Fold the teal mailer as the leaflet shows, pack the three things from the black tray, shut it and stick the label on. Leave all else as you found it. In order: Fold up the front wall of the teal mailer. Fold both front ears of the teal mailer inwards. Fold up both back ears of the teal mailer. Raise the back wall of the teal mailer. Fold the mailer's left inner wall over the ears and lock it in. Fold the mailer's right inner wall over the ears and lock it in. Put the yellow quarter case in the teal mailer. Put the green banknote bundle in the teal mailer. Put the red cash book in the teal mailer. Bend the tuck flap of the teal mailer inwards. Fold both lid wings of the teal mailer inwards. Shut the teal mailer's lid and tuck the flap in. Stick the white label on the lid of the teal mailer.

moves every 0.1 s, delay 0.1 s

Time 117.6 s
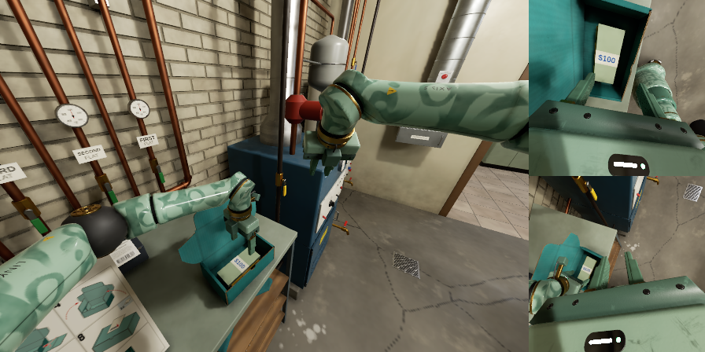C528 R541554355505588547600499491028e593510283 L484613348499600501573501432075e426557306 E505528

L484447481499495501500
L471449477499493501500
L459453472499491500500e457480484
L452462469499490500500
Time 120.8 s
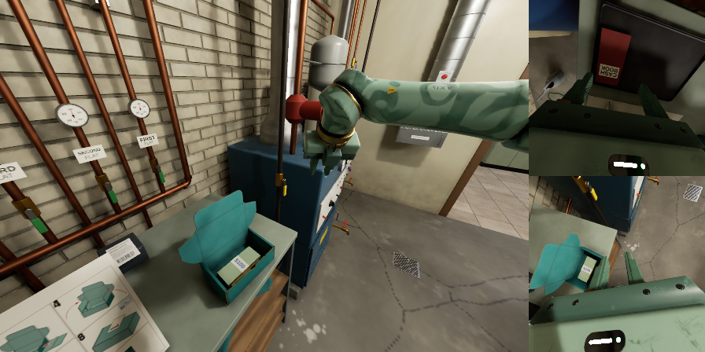C528 R541554355505588547600499491028e593510283 L317627274500600500554500584081e365556222 E505528

L496512497
hold
hold
hold
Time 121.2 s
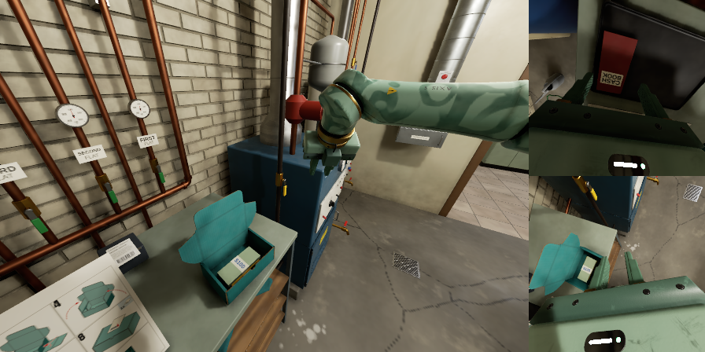C528 R541554355505588547600499491028e593510283 L316630274499600501554500584081e365557222 E505528

L500500500e499494501
Le497488504
L501500500e497486505
Le498488504
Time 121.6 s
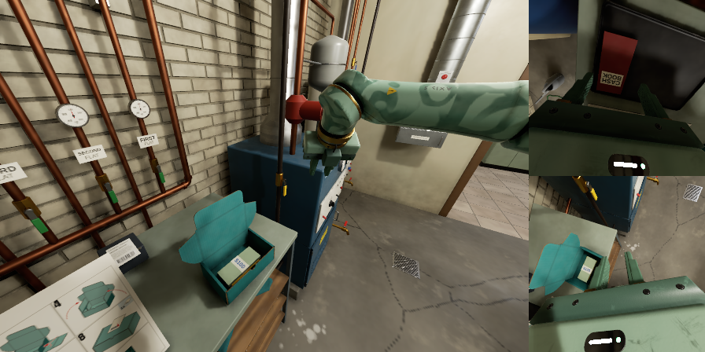C528 R541554355505588547600499491028e593510283 L316630274499600500554500584081e364553223 E505528

Le498489504
Le498488505
Le498489505
Re500500500 Le499489506
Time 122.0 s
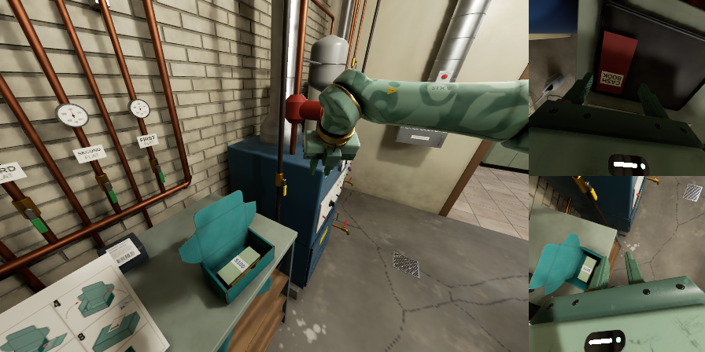C528 R541554355505588547600499491028e593510283 L316631274499600501554500584081e364548225 E505528

hold
Re500500500 Le500494504
hold
hold
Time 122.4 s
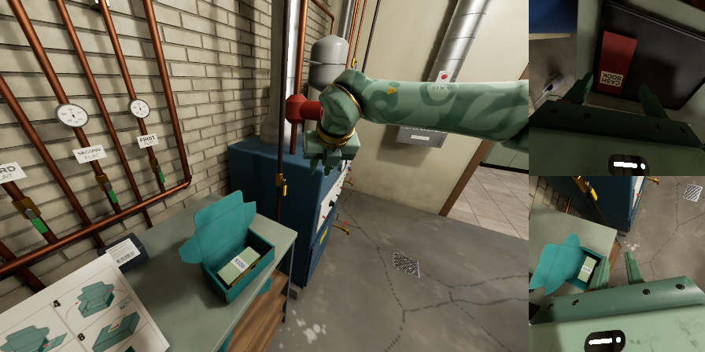C528 R541554355505588547600499491028e593510283 L316630274499600500554500584081e363545227 E505528

hold
L500516498500500500494
L499533497
L498538497500501500494
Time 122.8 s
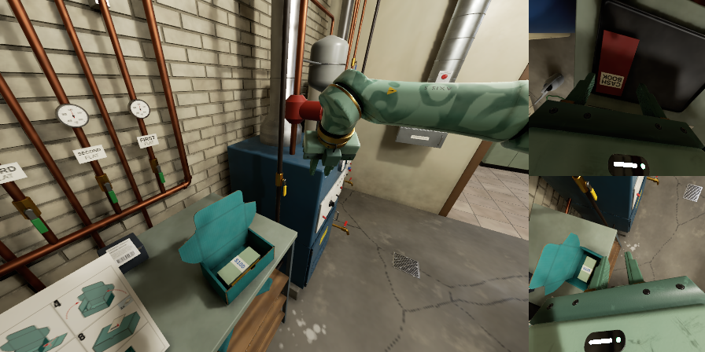C528 R541554355505588547600499491028e593510283 L316638273499600500554500584075e363547231 E505528

L498535497
L499528497500500500494
L499521499500500501500
L501512503500500501494
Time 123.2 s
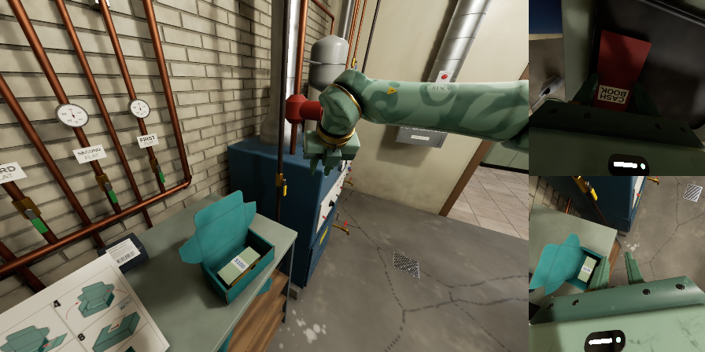C528 R541554355505588547600499491028e593510283 L316651272499600500555500584062e364551242 E505528

L504503506
L506503507500500500494
L505502507
L504497505500500499497
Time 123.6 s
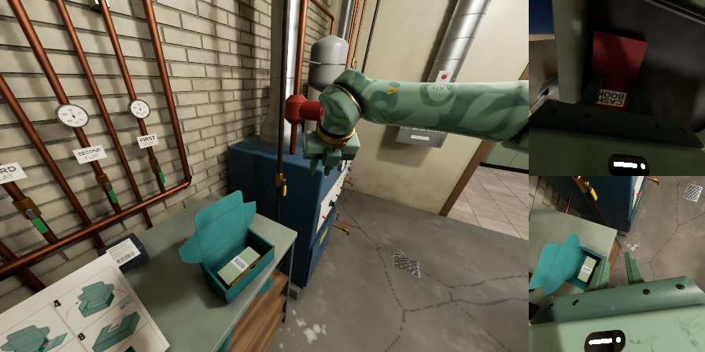C528 R541554355505588547600499491028e593510283 L317651275499600501555500584050e364551243 E505528

L502491502500500500540
L501484500
L501481500
L500488500
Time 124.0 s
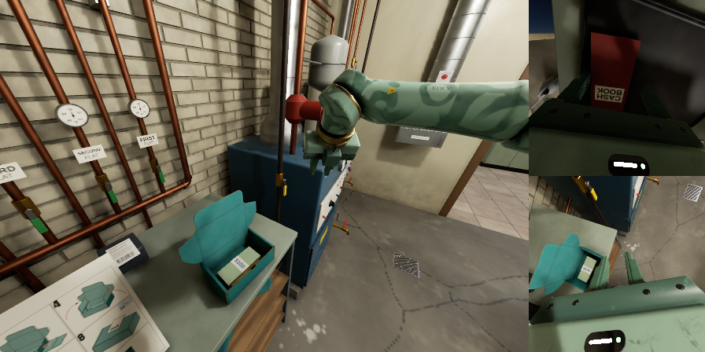C528 R541554355505588547600499491028e593510283 L318646275499600501555500584090e364549238 E505528

L500496500
hold
hold
L512504488500496500495
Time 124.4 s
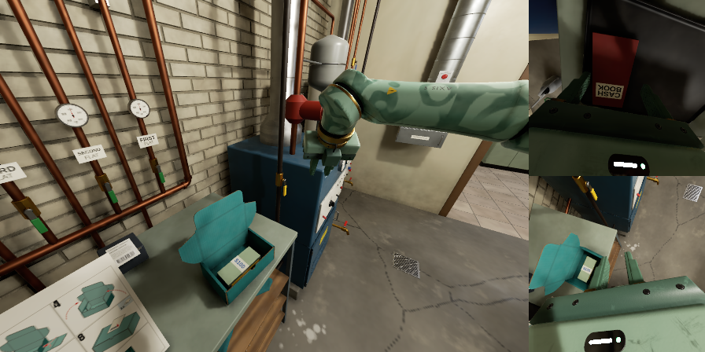C528 R541554355505588547600499491028e593510283 L318644275499600501555500584090e364548236 E505528

L522508480500492500500
L516509486500494500500e499494488
L506511495e499499506
L500514500e500503515
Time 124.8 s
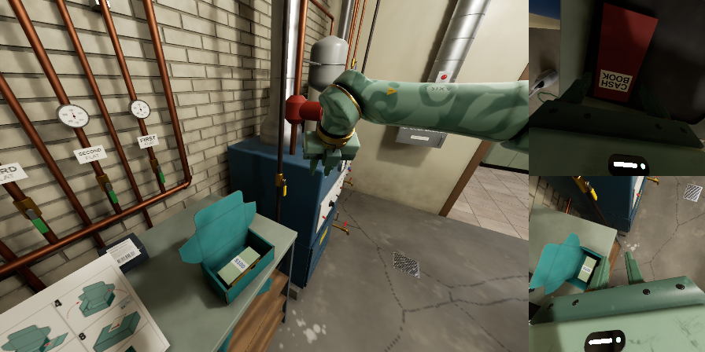C528 R541554355505588547600499491028e593510283 L324649270498600500548500588085e363547231 E505528

L499515501e500505516
L500508500
L500502499
L500499499
